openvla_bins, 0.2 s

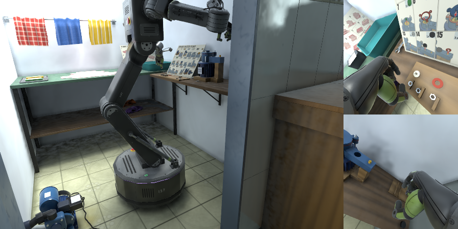R 321 -440 1259, 4 95 31, 87 -19 46, 23, tips 17 21 106, 17 73 107, 6 44 74, -10 40 66, -21 39 60. L -92 -419 1899, 2 95 32, 1 32 -95, 14, tips 17 -26 107, 17 -68 108, 6 -43 74, -10 -40 66, -21 -39 60. Base. Camera 1027, -3 -95 -32

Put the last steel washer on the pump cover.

128 128 128 128 128 128 63 128 128 128 128 128 128 128 128 128 128 128 128 128 128 128 127 142 133 128 128 128 38 128 128 128 128 128 128 128 128 128 128 128 128 128 128 128 128 128 128
